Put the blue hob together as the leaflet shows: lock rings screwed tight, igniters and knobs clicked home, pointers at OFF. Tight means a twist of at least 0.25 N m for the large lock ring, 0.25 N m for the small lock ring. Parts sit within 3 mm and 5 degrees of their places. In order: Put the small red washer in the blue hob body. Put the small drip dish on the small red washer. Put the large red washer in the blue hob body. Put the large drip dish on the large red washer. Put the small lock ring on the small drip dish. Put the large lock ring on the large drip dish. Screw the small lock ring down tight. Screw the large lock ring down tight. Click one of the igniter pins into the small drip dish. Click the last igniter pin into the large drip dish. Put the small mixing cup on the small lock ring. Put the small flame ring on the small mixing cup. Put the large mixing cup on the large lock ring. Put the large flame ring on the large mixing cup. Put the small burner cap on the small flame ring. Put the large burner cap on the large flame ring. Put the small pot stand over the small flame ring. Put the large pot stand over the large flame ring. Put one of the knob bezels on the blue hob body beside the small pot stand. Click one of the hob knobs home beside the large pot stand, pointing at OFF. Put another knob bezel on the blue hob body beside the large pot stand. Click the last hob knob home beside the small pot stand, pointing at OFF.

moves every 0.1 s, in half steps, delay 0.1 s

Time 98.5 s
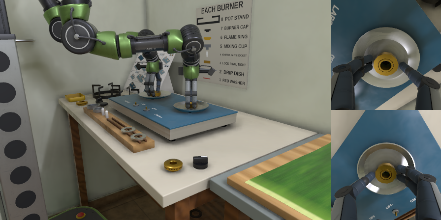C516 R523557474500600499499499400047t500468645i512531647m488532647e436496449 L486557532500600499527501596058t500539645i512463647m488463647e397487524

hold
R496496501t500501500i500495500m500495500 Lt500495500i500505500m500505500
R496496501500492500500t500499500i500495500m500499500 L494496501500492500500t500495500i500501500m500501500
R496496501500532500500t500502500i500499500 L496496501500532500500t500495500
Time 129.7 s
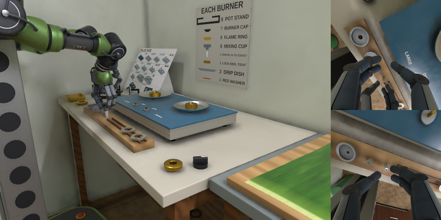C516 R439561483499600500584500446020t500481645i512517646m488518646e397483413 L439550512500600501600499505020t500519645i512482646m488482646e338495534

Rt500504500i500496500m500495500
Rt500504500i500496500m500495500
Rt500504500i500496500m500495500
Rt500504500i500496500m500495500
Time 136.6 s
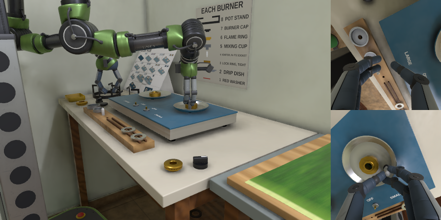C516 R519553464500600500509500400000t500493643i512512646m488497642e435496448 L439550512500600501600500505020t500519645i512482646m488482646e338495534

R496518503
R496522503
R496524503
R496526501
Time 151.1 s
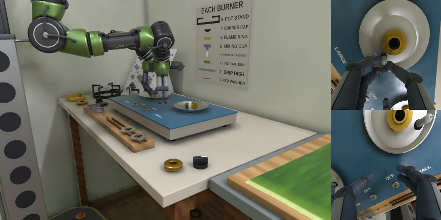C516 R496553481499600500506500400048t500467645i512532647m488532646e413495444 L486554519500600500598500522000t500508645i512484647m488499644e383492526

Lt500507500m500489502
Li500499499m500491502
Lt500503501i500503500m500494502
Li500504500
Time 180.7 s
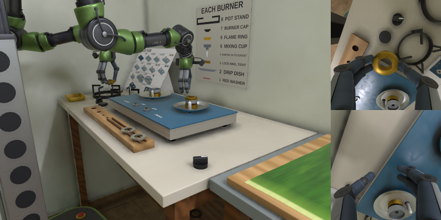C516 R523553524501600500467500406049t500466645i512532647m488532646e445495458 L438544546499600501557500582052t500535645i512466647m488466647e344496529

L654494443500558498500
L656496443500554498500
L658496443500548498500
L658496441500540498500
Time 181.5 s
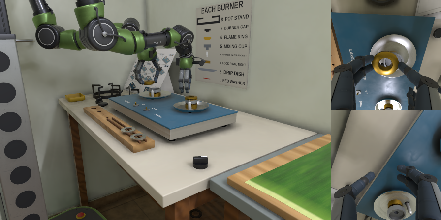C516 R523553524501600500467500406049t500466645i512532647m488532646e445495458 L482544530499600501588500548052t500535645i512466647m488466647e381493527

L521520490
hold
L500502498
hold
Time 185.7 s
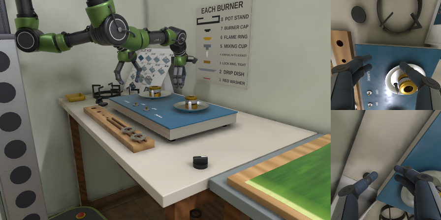C516 R517553553500600499462499407036t500473645i512526647m488526647e453490473 L453545543500600500586500552061t500539645i512461647m488462647e352496529

R475562606t500499500 L350558548502490500500
R481570575 L366576543
R488562543502500500500 L394588532502496500500
R493548520 L424592520
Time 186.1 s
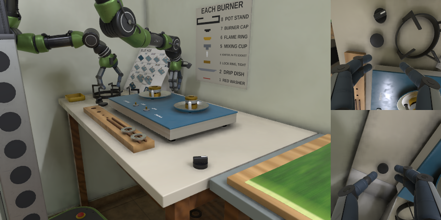C516 R513562572500600499457499410037t500472646i512527647m488526647e458483488 L429553551500600500583500556061t500539645i512461647m488462647e330493524

R497528507 L455578510
R500514500 L476560504
hold
L496518499
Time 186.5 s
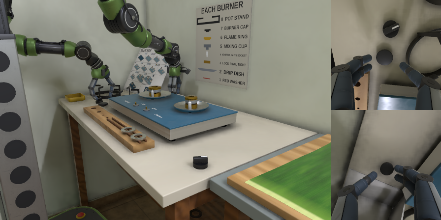C516 R513568575500600500458500409038t500472646i512527647m488526647e460480492 L420567554500600500582500557061t500539645i512461647m488462647e324491520

L500506498500500500500
hold
hold
hold
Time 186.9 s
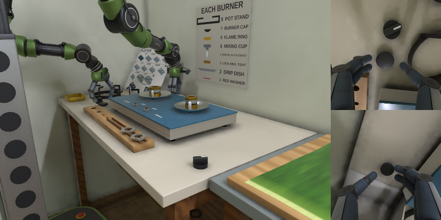C516 R513568575500600500458500409038t500472646i512527647m488526647e460480492 L420568554500600500582500557061t500539645i512461647m488462647e325491520

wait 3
R500498498
hold
hold
R499512496 L501512496t500495500i500505500m500505500
R499524494 L501524494
R499530494 L501530494t500499500i500501500m500501500
R499528496t500505500i500495500m500496500 L501528496t500496499i500503499m500503499
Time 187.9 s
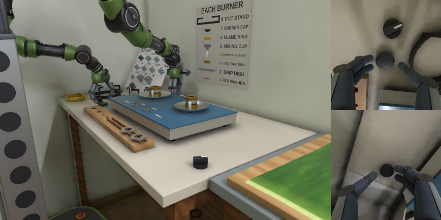C516 R513570574500600500458500409038t500472646i512527647m488526647e461480493 L420570553500600500582500557053t500536645i512465647m488465647e325491521

R500518498i500494500m500495500 L500520498t500497500i500504500m500504500
R500510498t500506500i500494500m500495500 L500512498t500495500i500505500m500505500
Rt500501500i500494500m500499500 Lt500496500i500505500m500504500
Rt500504499i500496499m500497499 Lt500496500i500505500m500505500
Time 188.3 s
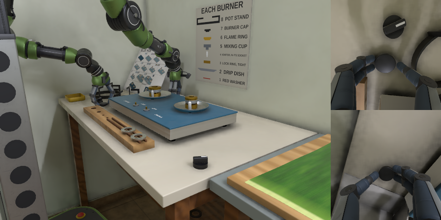C516 R513573574500600500458500409030t500476646i512523647m488523647e462478494 L420574553500600500582500557046t500532645i512469647m488469646e326491521

Rt500508497i500494498m500494498 Lt500496500i500505500m500505500
R500498498t500512496i500492497m500491498 Lt500499500i500501500m500501500
R500482498m500492498 Lt500495499i500503499m500502499
R500458498 Lt500491498i500506499m500505499
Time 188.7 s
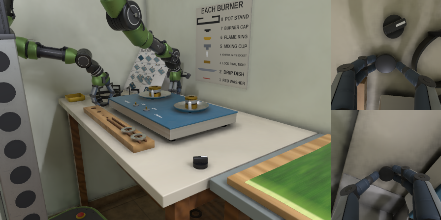C516 R513573574500600500458500409028t500477645i512522647m488522647e462478494 L420574553500600500582500557043t500531645i512471647m488471647e326491521

R499424492 Lt500489497i500508498m500508498
R498398480i500491497
R501386451500502500500 Lt500490498i500509498m500509498
R504388420500504502500
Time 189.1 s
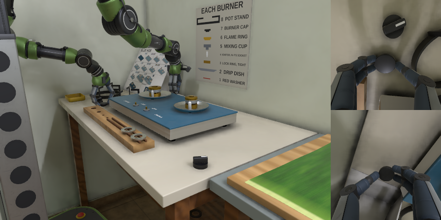C516 R513563573500600500458500409028t500477645i512522647m488522647e459482489 L420574553500600500582500557041t500529645i512471647m488471646e326491521

R506404387
R507422360500498500500 Li500509498
R508442344500492500500
R508458334498486500500
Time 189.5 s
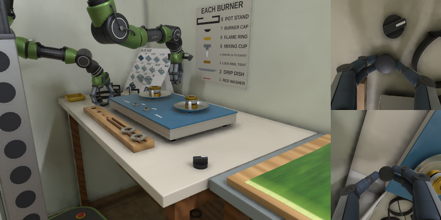C516 R514548556500600500457500410028t500477645i512522647m488522647e452490475 L420574553500600500582500557041t500529645i512471646m488472646e326491521

R509474330498482500500
R509484330498480500500
R509492330500480500500
R509494330500482500500
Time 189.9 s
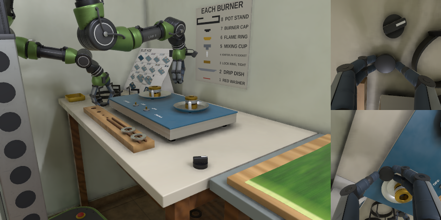C516 R516544530500600500465500406028t500477645i512522647m488522647e444495460 L420574553500600500582500557041t500529645i512471646m488472646e326491521

R509498328500486500500
R507498328
R508500332498502500500
R507498338498512500500
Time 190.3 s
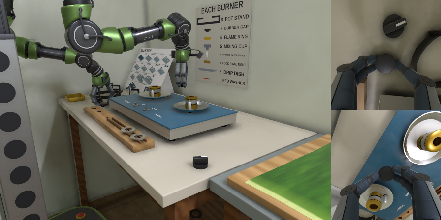C516 R518544504500600501472501404028t500477645i512522647m488522647e436496451 L420574553500600500582500557041t500529645i512471646m488472646e326491521

R506500355498520500500
R506500377498522500500
R502506412498520500500
R502510443498516500500
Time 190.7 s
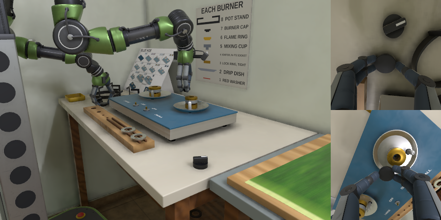C516 R519544482500600501463500407028t500477645i512522647m488522647e429496448 L420574553500600500582500557041t500529645i512471646m488472646e326491521

R500510469
hold
hold
hold
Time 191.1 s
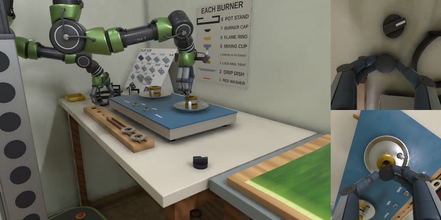C516 R519545477500600500458500409028t500477645i512522647m488522647e427496448 L420574553500600500582500557041t500529645i512471646m488472646e326491521

R498498498
R498498498
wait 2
R500498498
R504498497
R507498495
R511498494
R511498492
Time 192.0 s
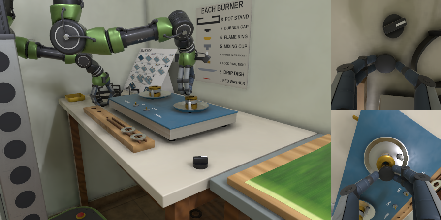C516 R520545476499600500458500409028t500477645i512522647m488522647e427496448 L420574553500600500582500557041t500529645i512471646m488472646e326491521

R511498492
R511498492
R511498494
R509500494
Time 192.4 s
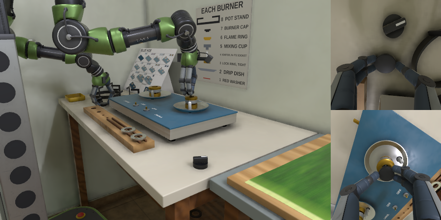C516 R522545475499600500458499409028t500477645i512522647m488522647e429496448 L420574553500600500582500557041t500529645i512471646m488472646e326491521

R506506497
R502510498
R500514498
R498512498
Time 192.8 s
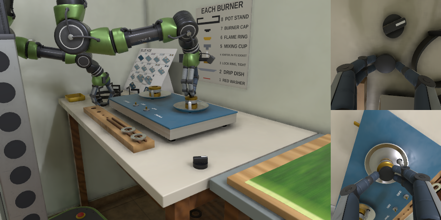C516 R523546474499600500458499409028t500477645i512522647m488522647e430496448 L420574553500600500582500557041t500529645i512471646m488472646e326491521

hold
hold
hold
hold
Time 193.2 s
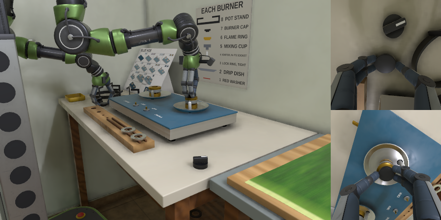C516 R523548474500600500458500409028t500477645i512522647m488522647e430496448 L420574553500600500582500557041t500529645i512471646m488472646e326491521

Rt500508498i500493498m500493498 L500480498
R498502500t500503499i500497499m500497499 L506456497
Rt500499500i500501500m500501500 L517422493
R498496500t500498500i500502500m500502500 L530398486
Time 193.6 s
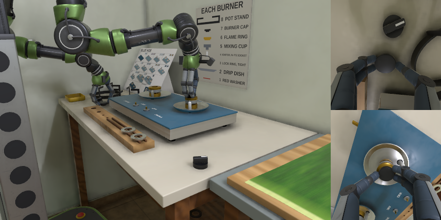C516 R523548474500600500458499409029t500476645i512522647m488523647e430496448 L421570553500600500582500557041t500529645i512471646m488472646e326491521

R498480500502500498500t500497500i500503500m500503500 L559384477
R494460503502498498500t500497500i500503500m500503500 L585382466
R481450516502494498500t500498500i500503500 L614396457
R461452532502486500500 L631412450
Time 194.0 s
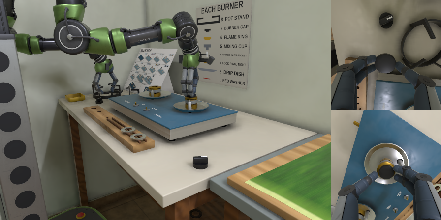C516 R523546475500600500458500409035t500473645i512525647m488526647e430496448 L428555550500600500582500557041t500529645i512471646m488472646e329492524

R438466552500468500500 L644432445
R421480567500450500500 L652448442
R409490578500432500500 L656462439
R403498581500426500500 L658472439
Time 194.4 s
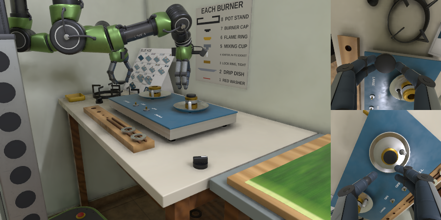C516 R515540481501600500471500404037t500473645i512527647m488527647e426496447 L449544543500600500582500557041t500529645i512471646m488472646e349496529

R408512576500436502500 L656480439
R419524566502450502500 L652488442
R440532548502470502500 L633500449
R461534530 L610512457
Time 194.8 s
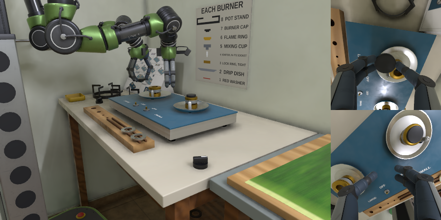C516 R502541493501600500505500400037t500473645i512527647m488527647e422496445 L474541533499600500582500557041t500529645i512471646m488472646e374494528

R478524514 L574520472
R489514506 L542524484
L517520493
hold
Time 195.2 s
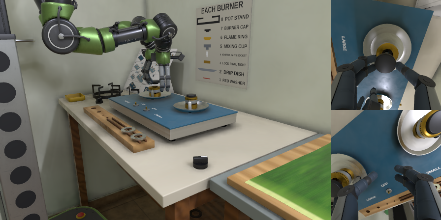C516 R497545497500600500512500401037t500473645i512527647m488527647e420496444 L489544528499600500582500557041t500529645i512471646m488472646e388490526

hold
hold
hold
hold
hold
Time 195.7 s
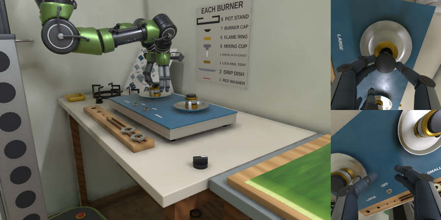C516 R497546497500600501512501401037t500473645i512527647m488527647e420496444 L490545528500600500582500557041t500529645i512471646m488472646e389490526

hold
hold
R496498501 L496496501
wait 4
L494498503
L491498508
L490498510
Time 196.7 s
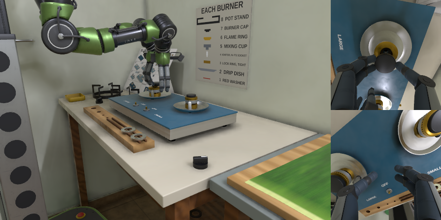C516 R497546497500600501512501401037t500473645i512527647m488527647e420496444 L489545528500600500582500557041t500529645i512471646m488472646e389490526

L490498512
L488498512
L488498512
L488498512
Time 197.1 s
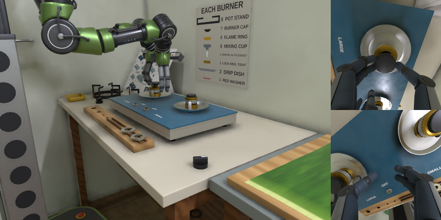C516 R497546497500600501512501401037t500473645i512527647m488527647e420496444 L488545530500600500582500557041t500529645i512471646m488472646e387491526

L490498512
L492502510
L495508505
L496512503
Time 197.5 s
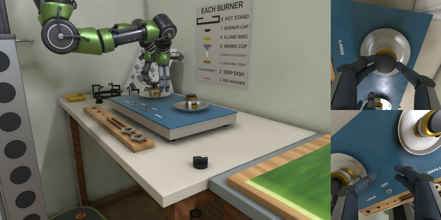C516 R497546497500600501512501401037t500473645i512527647m488527647e420496444 L487545531500600500582500557041t500529645i512471646m488472646e386491527

R498498500 L496514501
hold
hold
hold
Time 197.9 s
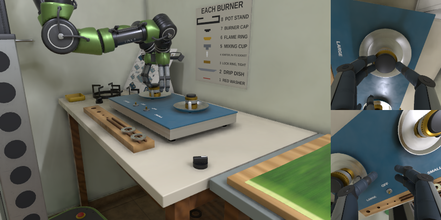C516 R497546497500600501512501401037t500473645i512527647m488527647e420496444 L487548532500600500582500557041t500529645i512471646m488472646e386491527

R496498501
hold
hold
L498500500t500494499i500505499m500505499
L498502500t500499500i500501500m500501500
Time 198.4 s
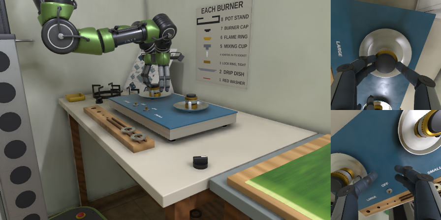C516 R497545497500600501512501401037t500473645i512527647m488527647e420496444 L487548532500600500582500557041t500529645i512471646m488472646e386491527

L498500500t500501500i500499500m500499500
L498496500t500502500i500497500m500498500
L498476500t500503500i500497500m500497500
L498452500
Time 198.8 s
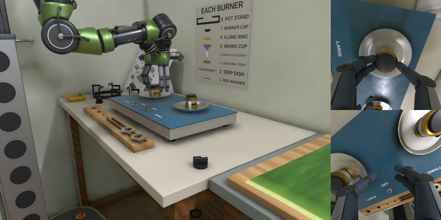C516 R497545497500600501512501401037t500473645i512527647m488527647e420496444 L487548532500600500582500557044t500531645i512469647m488470646e386491527

L498418498
L498388500t500501500m500499500
L498360502t500501500m500499500
R496498503t500504500i500495500m500495500 L502346510
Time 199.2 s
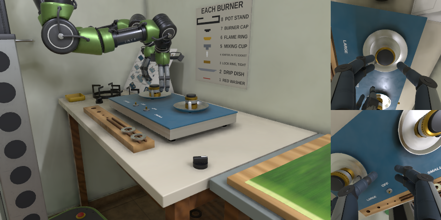C516 R497545497500600501512501401037t500473645i512527647m488527647e420496444 L487538532500600500582500557048t500533645i512467647m488468646e386491527

R486492513500498500500t500505500 L512350530500498500500
R475488529500496500500i500495500m500495500 L523368557500496502500
R453488553500488500500t500505500i500495500m500494500 L529394592500492502500
R435492577500478500500t500505500i500495500m500495500 L529420623500486500500
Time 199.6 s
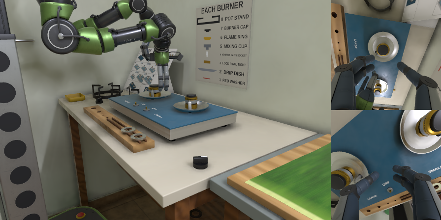C516 R495545499500600501513501401029t500477645i512523647m488522647e420496443 L489515535501600500582499558049t500534645i512467647m488467646e393489528

R420496596500462500500t500502499i500498499m500498499 L517446647500480500500
R412498606500448500500t500505499i500495499m500495499 L501466662500474500500
R408498608500436500500t500501500i500498500m500498500 L482484666500468500500
R408498606502428500500t500505499i500496499m500496499 L463494663500464500500
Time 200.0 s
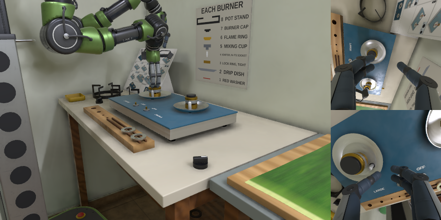C516 R485544512500600500529500404019t500481645i512518646m488518646e422496442 L493505556500600500576500565049t500534645i512467647m488467646e401484535

R409498604502422500500t500498500i500501500m500501500 L441502657500462500500
R411498604502418502500t500499501i500501501 L425506648502460500500
R413498603500418502500i500501501m500502501 L408512639502460500500
R413498603500418502500 L393518627502460500500
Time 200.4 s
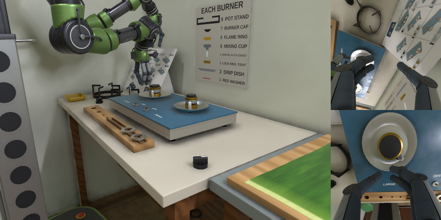C516 R472544528501600500564500423017t500482645i512517646m488516646e429496447 L486505581500600499562501579049t500534645i512467647m488467646e400484543

R412498606500420502500 L381526615500460500500
R408500606500424502500 L370532603500462500500
R406508609500434502500 L362540588500464500500
R406518609500446502500 L355548575502468502500
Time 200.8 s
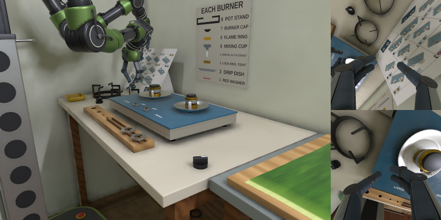C516 R458544545500600500590500456018t500482646i512517647m488517647e436495460 L469508600500600499544501590049t500534645i512467647m488467646e391487547

R418534596502462502500 L352562558502472502500
R433548577502476502500 L353574543502476502500
R456550549 L360592526500480500500
R474544525 L370608514500486500500
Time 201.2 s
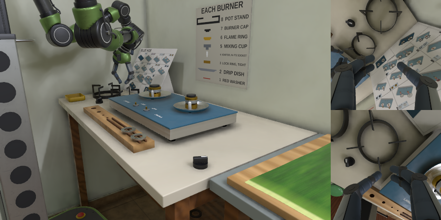C516 R445549561500600500598500480018t500482646i512517647m488517647e438492474 L447518611500600500529500596049t500534645i512467647m488467646e377492545

R489528508 L389626502500490500500
L410636496
L436634493
L460622493
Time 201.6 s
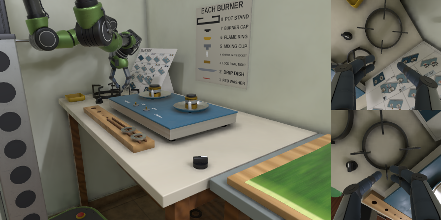C516 R442554564499600500598501482018t500482646i512517647m488517647e438491477 L428536613500600499522501598049t500534645i512467647m488467646e363496537

L477594494
L489566494
L493538497
hold
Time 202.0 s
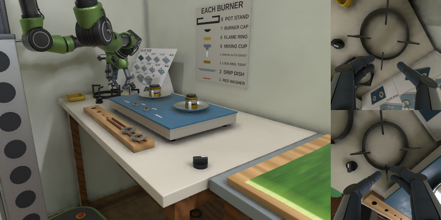C516 R442555564499600500598501482018t500482646i512517647m488517647e438491477 L423552612500600499522501598049t500534645i512467647m488467646e359496533

hold
L500500498
hold
hold
hold
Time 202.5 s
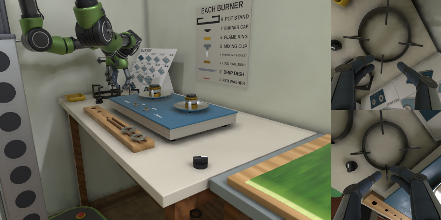C516 R442555564499600500598501482018t500482646i512517647m488517647e438491477 L423555612500600500522500598049t500534645i512467647m488467646e359496533

hold
hold
R502500498 L501498496
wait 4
R499510494500500498500 L501502496t500492500i500508500m500508500
